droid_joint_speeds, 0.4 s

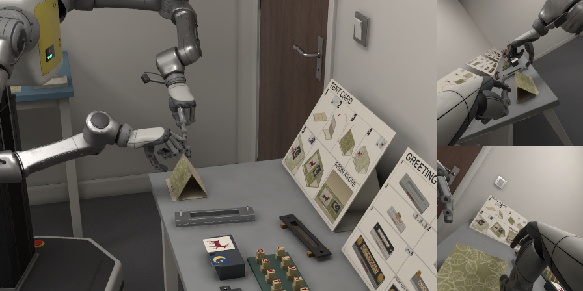R joints -7 49 -22 127 -13 -41 64, 553 -329 110, 55 10 -83, 84 0 55, 40, tips 13 12 130, 16 90 132, 7 47 80, -11 43 71. L joints 77 37 -86 100 -125 30 -142, 536 -101 99, 5 -20 -98, -49 85 -20, 0, tips 27 -85 102, 31 -118 131, 5 -44 71, -11 -41 63. Torso joints 720. Base. Camera 832 -2085 969, -8 91 -42, 100 9 -1

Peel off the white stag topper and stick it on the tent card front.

[0.24, 0.06, 0.11, -0.14, 0.32, -0.58, 0.22, 0.71, 0.000, 0.010, -0.005, 0.000, -0.006, 0.000, 0.000, 0.002, 0.000, 0.000, 0.003, 0.000, 0.05, -0.08, -0.04, -0.15, 0.10, -0.05, -0.06, 1.00, 0.000, 0.000, 0.000, 0.000, 0.000, 0.000, 0.000, 0.000, 0.000, 0.000, 0.000, 0.000, 0.001, 0.000, 0.000, 0.000]
